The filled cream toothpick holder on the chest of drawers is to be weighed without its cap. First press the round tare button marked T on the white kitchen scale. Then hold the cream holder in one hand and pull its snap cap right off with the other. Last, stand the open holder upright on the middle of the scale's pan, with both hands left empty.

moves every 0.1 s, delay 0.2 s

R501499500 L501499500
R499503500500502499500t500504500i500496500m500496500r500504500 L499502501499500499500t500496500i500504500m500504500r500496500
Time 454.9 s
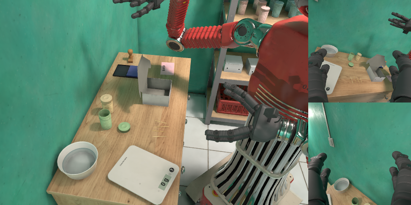C543 R476572453414507449448499586126t518426647i518574647m482574647r482426647e530640521 L547614366413509548540458581126t518574647i518426647m482426647r482574647e640679327

R497509500501505498500t500507500i500493500m500493500r500507500 L497506501498501498500t500493500i500508500m500508500r500492500
R494517499502509496500t500510500i500491500m500491500r500509500 L495511502497502497500t500490500i500510500m500510500r500490500
R491524498503512494500t500510500i500490500m500490500r500510500 L494515503496503496500t500490500i500510500m500510500r500490500
R489528497503515492500t500508500i500490500m500490500r500510500 L492518503496503495500t500492500i500510500m500510500r500490500
R488531497503516491500t500506500i500490500m500490500r500510500 L490522504495504494500t500494500i500510500m500510500r500490500
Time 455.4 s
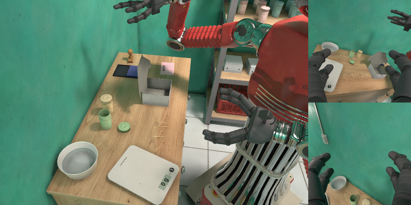C543 R474578452410512458457499590113t518436647i518565647m482565647r482435647e530640522 L545619367414514549541460582113t518565647i518436647m482436647r482564647e640678326

R488531497503516491500t500505500i500489500m500489500r500511500e494482502 L488526504493504493500t500494500i500511500m500511500r500489500
R488531497502516492500t500506500i500489500m500489500r500511500e491486495 L488527504493504493500t500494500i500511500m500511500r500489500
R487532498501517491500t500507500i500489500m500489500r500511500e488485491 L488528504493505493500t500493500i500511500m500511500r500489500
R487532498501517491500t500508500i500496500m500496500r500504500e487487489 L487528505493505493500t500493500i500510500m500510500r500490500
R487532497500516491500t500508500i500496500m500496500r500504500e486493484 L487527505493505493500t500492500i500505500m500505500r500495500
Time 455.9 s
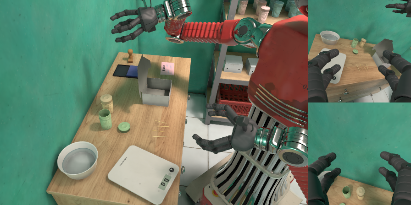C543 R466597451405528487486499599085t518447647i518548647m482548647r482452647e528632523 L539633369420529553542464583085t518553647i518452647m482452647r482548647e639676324

R488532497499516491500t500504500i500500499m500500499r500500499e486498480 L488527505492505494500t500492500i500504500m500504500r500496500
R487533497499516491500t500506500i500483498m500483498r500517498e486500477 L488527504492505494500t500502500
R487533497499516491500t500498500i500499500m500499500r500501500e487499477 L488528504492505493500t500492499i500518497m500518497r500482497
R488530497498515491500t500500499i500502500m500502500r500498500e489500480 L488526505493505494500t500498500i500501500m500501500r500499500
R489528497498514492500t500506499i500497500m500497500r500503500e490499481 L489524505494504495500t500496500
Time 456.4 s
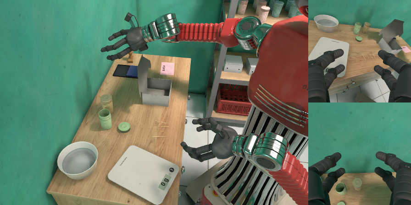C543 R459615451412544516518500598064t518457647i518537646m482537646r482463646e520628514 L532650371431546555546470583069t518545647i518461647m482461647r482539647e635674322

R489528498498514493500t500503500i500502500m500502500r500498500e491490487 L490524505494504495500t500499500i500492501m500492501r500508501
R487531498497515493500e491483489 L489525505494504495500
R486537499496516492500e492485488 L489526505494504496500
R486544498496514493500e493491487 L490524506495503496500
R487547498496511495500e495496490 L492521506496502497500
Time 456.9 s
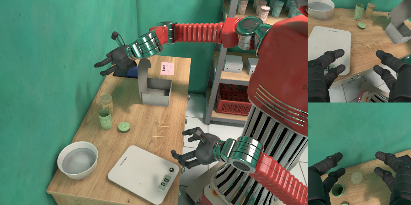C543 R453631450425556536543500590065t518458647i518540647m482540647r482460647e515624505 L526663374440558554550475583062t518540647i518461647m482461647r482539647e629672323

R490545499497507497500i500501500m500501500r500499500e497499493 L494518505
R493537500498503498500e499499497 L495514504499501500500
R496528500e499497499 L497510504
R498518500e499497499 L498506503499500500500
R499507500e500498501
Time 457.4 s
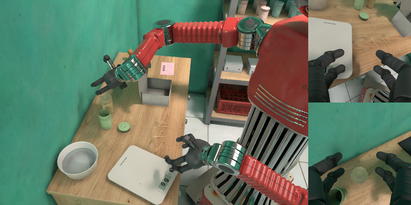C543 R446657449438564545559500581068t518458647i518542647m482542647r482458647e512622500 L522676377445564553553477582063t518540647i518461647m482461647r482539647e626672326

L501499501
hold
R501498500
hold
hold
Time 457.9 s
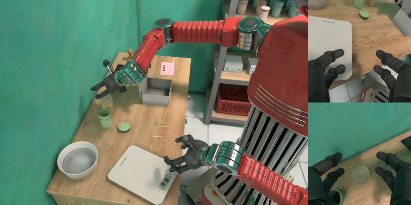C543 R446661449438564545558500581068t518458647i518542647m482542647r482458647e512621500 L521677377445564553553478582063t518540647i518461647m482461647r482539647e626672327

R501497501 L501497500
R502497501
hold
L501498501
hold
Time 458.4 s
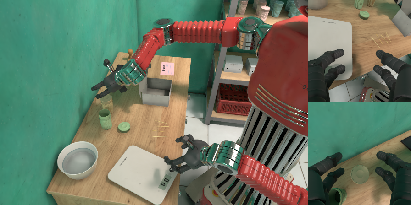C543 R446660449438564544558500581068t518458647i518542647m482542647r482458647e512621500 L521677377445564553553478582063t518540647i518461647m482461647r482539647e626672327

hold
L500502500
L500506500
L501510501
L501512501
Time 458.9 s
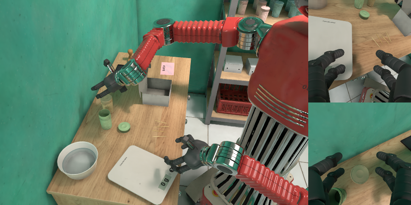C543 R446660449438564544558500581068t518458647i518542647m482542647r482458647e512621500 L521678377445564553553478582063t518540647i518461647m482461647r482539647e626672327

L501511500
L501508500
L500505500
L500503500
L501498501
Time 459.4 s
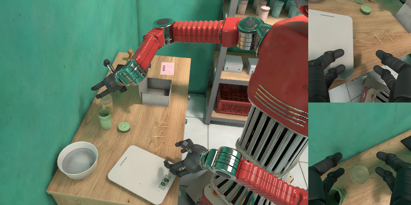C543 R446660449438564544558500581068t518458647i518542647m482542647r482458647e512621500 L521684377445564553553478582063t518540647i518461647m482461647r482539647e629674328

L501493501m500498500
L500484501m500498500e495497501
L500474501m500499500e492494499
L501477501e493494498
L501489500
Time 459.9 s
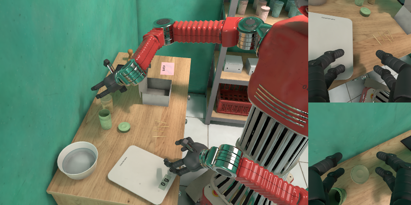C543 R446660449438564544558500581068t518458647i518542647m482542647r482458647e512621500 L521679377444564553553478582063t518540647i518461647m482460646r482539647e628674328

hold
hold
R500499500
R501506500
R502514500
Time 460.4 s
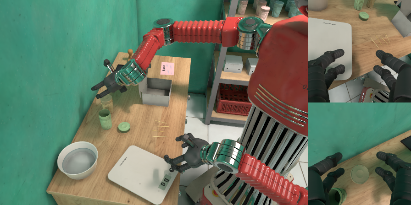C543 R446660449438564544558500581068t518458647i518542647m482542647r482458647e512621500 L521675377445564553553478582063t518540647i518461647m482460646r482539647e626672327

R502518500
R501517500t500502500i500498500m500498500r500502500
R500515501t500505500i500495500m500495500r500505500
R499512502t500508500i500491500m500491500r500509500
R500507502t500510500i500489500m500489500r500511500
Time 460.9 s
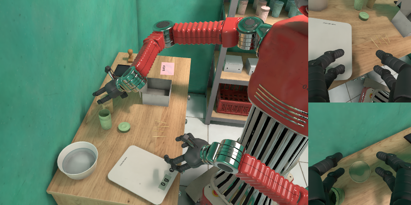C543 R446669449438564545558500581066t518459647i518541647m482541647r482459647e512623499 L521675377445564553553478582063t518540647i518461647m482460646r482539647e626672327

R501501500t500505499i500493499m500493499r500507499
Rt500516496i500477494m500477494r500523494
Rt500526491i500464486m500462485r500538485
Rt500525491i500466485m500459483r500541483
Rt500489504i500516506m500497501r500502501
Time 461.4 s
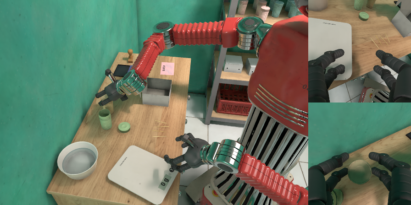C543 R446672449438564544558500581027t518477644i518520643m482532646r482469646e512625499 L521675377445564553553478582063t518540647i518461647m482460646r482539647e626672327

Rr500502501
Rr500503501
R501492501t500494501i500510502m500495500r500505500
R501481501m500494499 L499498500500501501500
R503469498500498500500m500493499r500506499 L497497499501502502500
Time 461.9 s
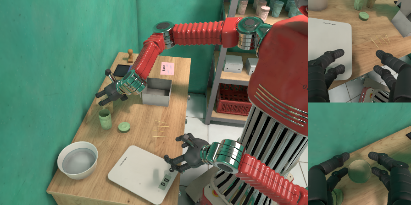C543 R446671449438564544558500581038t518472646i518527647m482533647r482467647e512625499 L521675377445564553553478582063t518540647i518461647m482460646r482539647e626672327

R506459493500494500500m500492499r500507499 L497497499501503503500
R511461488500489500500m500492498r500508499 L496497499500504503500
R515469484500484500500m500491498 L496496499500504504500
R517478481500482500500r500509498 L495496499501504504500
R517482481500482500500m500491498r500510498 L494497498501505504500
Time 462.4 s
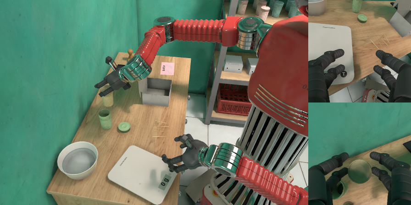C543 R448656446434564539550500586042t518471646i518528647m482532647r482467647e512619502 L519675377445562556557479580063t518540647i518461647m482460646r482539647e625671327

R517485481500481500500m500490498r500511498 L493496498501505505500
R518487481500481500500r500511498 L493495498501506506500
R517491481500482500500m500489497 L493495498501506506500
R517493481500482500500r500512497 L492495497501505506500
R517495481500481500500m500488497r500513497 L492495498501505505500
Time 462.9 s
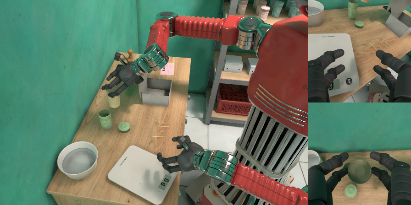C543 R457647435425564513517500599042t518471646i518528647m482532647r482468647e515616508 L516673376445556562566483573063t518540647i518461647m482460646r482539647e623670327

R517496481499481500500 L493495498501506505500
R516498481499481500500m500487497r500513497 L493496498501506506500
R516500480500481500500m500486497r500514497 L493496498501506506500
R516501481500482500500 L493496498501505505500
R517501481500481500500m500485497r500515497 L493496497501505505500
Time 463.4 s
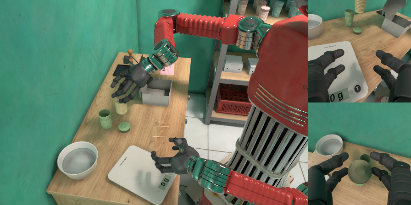C543 R467645422425564483478500597042t518471646i518528647m482532647r482468647e517615513 L511671374447548570576490564063t518540647i518461647m482460646r482539647e620668328

R517502481500481499500 L493496498502505505500
R516503481499482499500m500484497r500515496e503496506 L494496499502504505500
R516504480499481500500r500516496 L494496498501504505500
R516502481500481500500m500483496 L495496498500503504500
R516503481500481500500m500482496r500516496 L496496499501503503500
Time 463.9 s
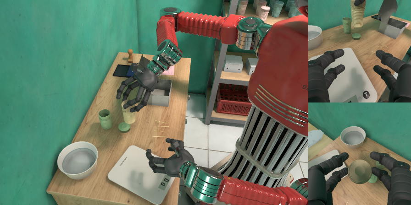C543 R476647410436564458446500584042t518471646i518529647m482532647r482469647e519614516 L507669373450541576582496556063t518540647i518461647m482460646r482539647e616667329

R516503480499481500500r500517496 L497498500501502502500
R516503480499481500500m500481496 L497498499500502502500
R516503480500481500500m500481495 L498498499500502502500
R516503480500481500500m500480495r500518496
R515503481500481500500
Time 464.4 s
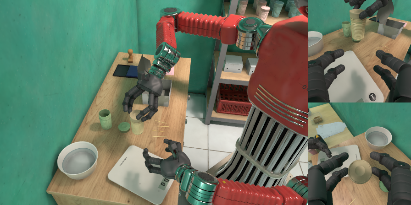C543 R485650398455564438419500559042t518471646i518529647m482532647r482469647e519615516 L505668372452538579585500552063t518540647i518461647m482460646r482539647e613665330

R514502482500482500500m500479495r500519496
R512502483499485500500r500519495
R511501486499488500500m500479494r500520495
R509500491500491500500m500478494
R505499495500494500500
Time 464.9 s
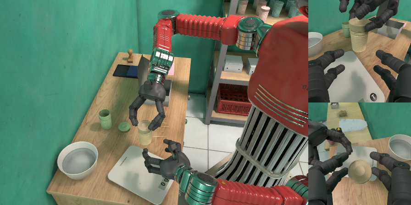C543 R493652387477564427405500530042t518471646i518529647m482531647r482469647e517616512 L504668372452538579586500552063t518540647i518461647m482460646r482539647e613664330

Rr500521495
Rm500477494
Rr500522494
Rm500477493
Rm500476493r500523494 L497499506
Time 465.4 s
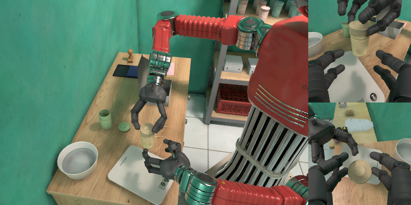C543 R495652385482564425403500523042t518471646i518529647m482531647r482469647e516616511 L504668372452538579586500552063t518540647i518461647m482460646r482539647e613665330

L492500514
L489500521
Rm500475493r500524494 L487501523
Rm500475492r500524493 L488500521t500496500i500504500m500504500r500496500
Rr500525493 L491499518t500493500i500507500m500507500r500493500
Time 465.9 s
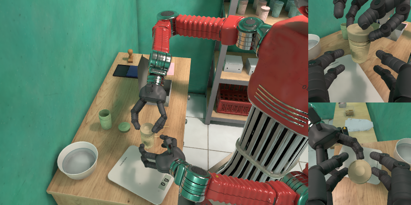C543 R495653385482564425403500524042t518471646i518529647m482531647r482469647e516616511 L501669378452538579586500552063t518540647i518461647m482460646r482539647e610664333

Rm500474492 L494498512t500490500i500510500m500510500r500490500
Rr500526493 Lt500489500i500511500m500511500r500489500
Lt500489500i500511500m500512500r500489500
Rm500473492r500526492 Lt500497499i500505499m500505499r500495499
Rr500527492 Lt500490497i500516495m500513496r500486496
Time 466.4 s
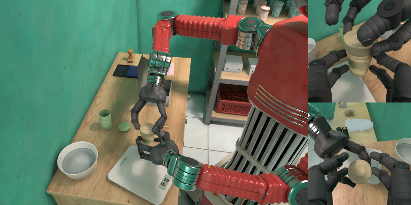C543 R495653385482564425403500524042t518471646i518529647m482531647r482469647e516616511 L497669385452538579586500552043t518529647i518470647m482470647r482530647e606662338

Rm500473491 Lt500482493i500527489m500523491r500476490
Rm500472491 Lt500479492i500530488m500526490r500473489
Rr500528492 Lt500478492i500532487m500528489r500471488
Rr500528491 Lt500483495i500524492m500520493r500479493
R501498501r500529491 Lt500484496i500523493m500519495r500481494
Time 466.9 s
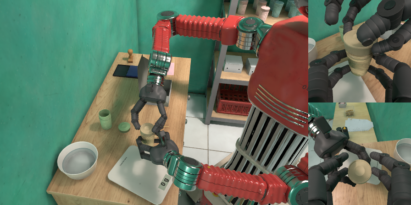C543 R495652385482564425403500524042t518471646i518529647m482531647r482469647e516616511 L497669385452538579586500552038t518527646i518473646m482475645r482524646e606662338

R501496501m500471491
R501493501 Lt500484495m500519494
R501490500m500471490r500530491
R501488501m500470490r500530490 Lr500480494
R501488502
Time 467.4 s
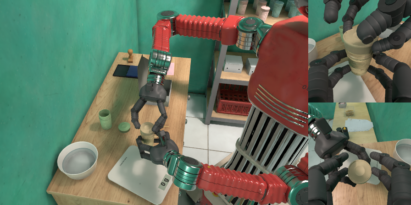C543 R495651385482564425403500524042t518471646i518529647m482531647r482469647e516616511 L497669385452538579586500552039t519527647i518473647m482476646r482524646e606662338

R501489504r500531490
R503490510m500469490 Lt500483495i500524492m500518494
R505492516
R504495514m500469489r500532489
hold
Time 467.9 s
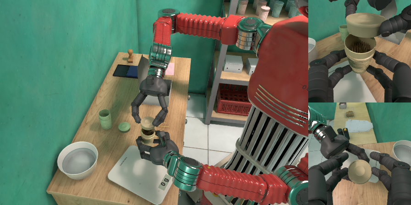C543 R496646388482564425403500524042t518471646i518529647m482531647r482469647e517614512 L497669385452538579586500552038t519527647i518472647m482477645r482522646e606662338

Rm500468489
Rr500533489
hold
Rm500467488
Rr500533488
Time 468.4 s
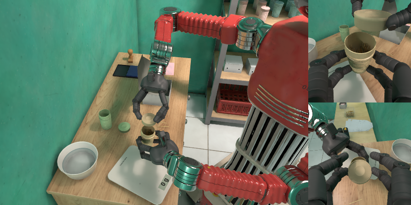C543 R496645391482564425403500524042t518471646i518529647m482531647r482469647e519614516 L497669385452538579586500552038t519527647i518472647m482477646r482522646e606662338

Rr500534488
R502498505m500466488 L500499499500499500500
R504499513 L499499495499497500500
R506506518 L498500491498494499500
R508518518r500535487 L497501488497492498500
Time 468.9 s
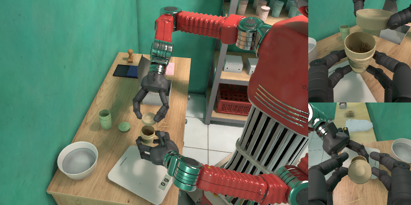C543 R497645391482564425403500524042t518471646i518529647m482531647r482469647e519613516 L497670385452538579585500552038t519527647i518472647m482477646r482522646e606662338

R508532513m500465487 L495503483497490497500
R508540505e503506503 L494503481497489497500e506502495
R508544499r500536487e499509497 L494504480496488497500e506502496
R507546497e497513494 L494506478496487497500
R506545498m500464487 L494510481497489497500
